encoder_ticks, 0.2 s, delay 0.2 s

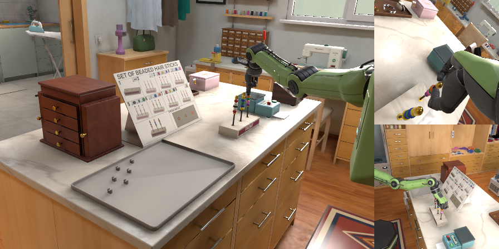R joints 63 49 36 -75 35, 536 -706 157, 0 0 -100, 27 -96 0, 10, tips 18 29 106, 17 65 108, 6 44 70, -10 40 64. Torso joints 711. Base. Camera 193 725 551, 38 -85 -36, -91 -42 4
2762,2600,2455,1189,2445,10,18,29,106,17,65,108,6,44,70,-10,40,64,711,0,0,2048

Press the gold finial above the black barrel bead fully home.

2762,2602,2455,1188,2449,8,18,32,106,18,62,108,6,44,74,-10,40,66,711,0,0,2048
